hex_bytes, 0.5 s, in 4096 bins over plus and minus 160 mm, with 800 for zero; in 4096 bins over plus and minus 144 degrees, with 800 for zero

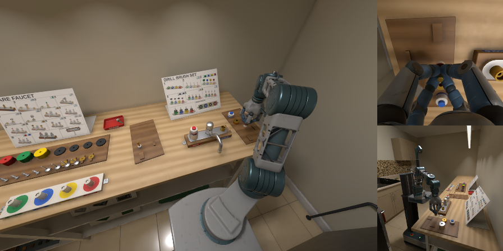R 369 577 574, 0 100 0, -88 0 47, 5, tips 0 -11 157, 12 0 157, 0 12 157, -11 0 157. Base. Head -16 47. Camera 683, 0 73 68, 100 0 0

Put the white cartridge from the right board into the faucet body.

A84B825BE800800800FFF800800800800800800800800800800800800800800800800800
